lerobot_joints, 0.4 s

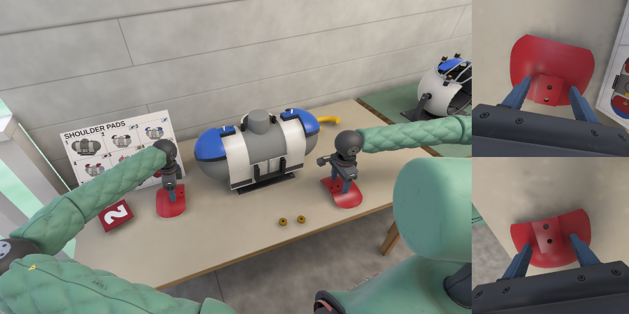R joints 88 61 -94 135 85 -91 -11, 542 -238 54, -1 -7 -100, 100 -8 0, 68. L joints 105 59 -113 107 91 -80 -52, 748 385 53, 0 7 -100, 99 -14 -1, 68. Torso joints 477. Base. Camera 26 316 827, 71 -20 -67, -32 -95 -6
{"right_j1.pos": 88.5, "right_j2.pos": 60.5, "right_j3.pos": -93.8, "right_j4.pos": 135.1, "right_j5.pos": 84.8, "right_j6.pos": -90.8, "right_j7.pos": -10.8, "right_grip.pos": 62, "left_j1.pos": 104.7, "left_j2.pos": 59.4, "left_j3.pos": -113.2, "left_j4.pos": 106.7, "left_j5.pos": 90.8, "left_j6.pos": -80.4, "left_j7.pos": -52.0, "left_grip.pos": 62, "t1.pos": 476.7, "forward.pos": 0.0, "left.pos": 0.0, "turn_left.pos": 0.0}

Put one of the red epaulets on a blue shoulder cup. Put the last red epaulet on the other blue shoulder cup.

{"right_j1.pos": 88.0, "right_j2.pos": 60.6, "right_j3.pos": -94.0, "right_j4.pos": 135.1, "right_j5.pos": 84.2, "right_j6.pos": -90.5, "right_j7.pos": -10.8, "right_grip.pos": 62, "left_j1.pos": 104.4, "left_j2.pos": 59.4, "left_j3.pos": -113.3, "left_j4.pos": 106.7, "left_j5.pos": 90.4, "left_j6.pos": -80.1, "left_j7.pos": -52.0, "left_grip.pos": 62, "t1.pos": 476.7, "forward.pos": 0.0, "left.pos": 0.0, "turn_left.pos": 0.0}
